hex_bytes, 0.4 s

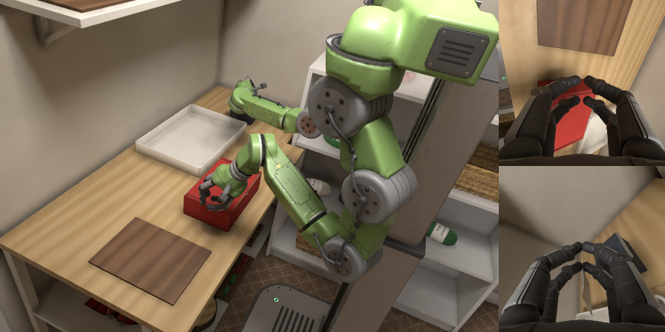R 82 658 1464, 14 22 97, 52 81 -26, 0, tips 18 -5 146, 18 7 146, -18 7 146, -18 -6 146. L -24 703 783, -46 87 20, -84 -49 21, 4, tips 19 10 147, 18 -10 147, -18 -10 147, -18 10 147. Base. Camera 854, 8 59 81, 99 -13 0

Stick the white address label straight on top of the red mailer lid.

405600708AF93EB703FFF8008008008008008008008008008008008007FC7FF7FF800800800F78800800800800800800800800800800800800800800800
